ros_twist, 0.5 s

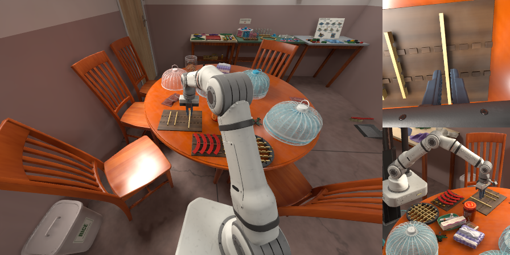R 596 346 66, 0 0 -100, 21 -98 0, 13. Camera 1 171 597, 66 18 -73, 26 -96 0

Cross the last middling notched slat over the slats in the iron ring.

twist: {linear: {x: 0.000, y: 0.001, z: -0.046}, angular: {x: 0.00, y: 0.00, z: 0.00}}
gripper: {position: 0.013}
